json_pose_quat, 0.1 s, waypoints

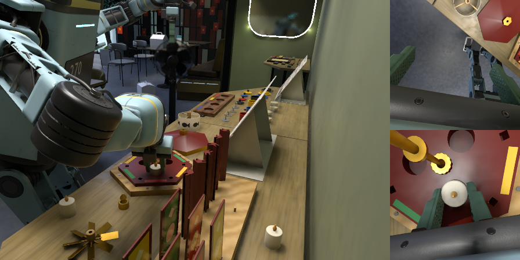R 323 -118 45, 5 37 -93, 99 -14 0, 34. L 362 363 390, 0 0 -100, 0 -100 0, 110. Base. Camera 381 -861 468, 7 93 -37, 100 -6 4
{"right": {"position": [0.323, -0.118, 0.045], "rotation": [0.126, -0.741, -0.644, -0.143], "gripper": 0.034}, "left": {"position": [0.362, 0.363, 0.390], "rotation": [0.001, -1.000, 0.000, 0.000], "gripper": 0.110}, "base": [0.000, 0.000, 0.000]}

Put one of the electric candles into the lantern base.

{"right": {"position": [0.324, -0.118, 0.044], "rotation": [0.127, -0.744, -0.640, -0.142], "gripper": 0.048}, "left": {"position": [0.363, 0.364, 0.389], "rotation": [-0.002, -1.000, -0.001, -0.008]}, "base": [0.000, -0.001, -0.001]}
